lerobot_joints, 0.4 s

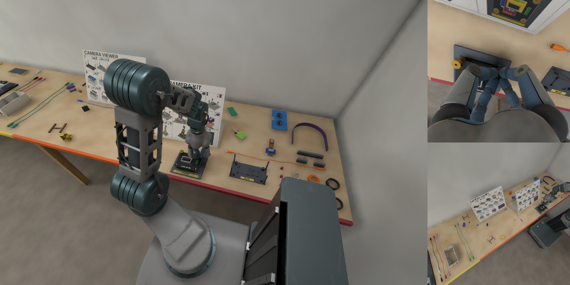R joints 27 73 16 128 0 37 108, 155 -375 69, 0 0 -100, -89 47 0, 10, tips 0 -15 157, 15 0 158, 0 14 158, -15 0 157. Torso joints 584. Base. Head -74 50. Camera -40 89 751, 17 -62 -77, -96 -27 0
{"j1.pos": 26.8, "j2.pos": 73.1, "j3.pos": 15.6, "j4.pos": 127.8, "j5.pos": 0.0, "j6.pos": 36.7, "j7.pos": 107.8, "grip.pos": 6, "thumb_x.pos": 0.0, "thumb_y.pos": -14.6, "thumb_z.pos": 157.2, "index_x.pos": 14.7, "index_y.pos": 0.0, "index_z.pos": 158.1, "middle_x.pos": 0.0, "middle_y.pos": 14.3, "middle_z.pos": 157.7, "ring_x.pos": -14.5, "ring_y.pos": 0.0, "ring_z.pos": 157.4, "t1.pos": 584.0, "forward.pos": 0.0, "left.pos": 0.0, "turn_left.pos": 0.0, "pan.pos": -74.4, "tilt.pos": 50.3}

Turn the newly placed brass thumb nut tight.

{"j1.pos": 24.4, "j2.pos": 75.9, "j3.pos": 16.4, "j4.pos": 126.4, "j5.pos": -0.1, "j6.pos": 37.2, "j7.pos": 157.9, "grip.pos": 5, "thumb_x.pos": 0.0, "thumb_y.pos": -13.7, "thumb_z.pos": 158.2, "index_x.pos": 13.2, "index_y.pos": 0.0, "index_z.pos": 157.7, "middle_x.pos": 0.0, "middle_y.pos": 13.4, "middle_z.pos": 157.5, "ring_x.pos": -12.5, "ring_y.pos": 0.0, "ring_z.pos": 157.4, "t1.pos": 583.8, "forward.pos": 0.2, "left.pos": 0.0, "turn_left.pos": 0.0, "pan.pos": -74.4, "tilt.pos": 50.3}
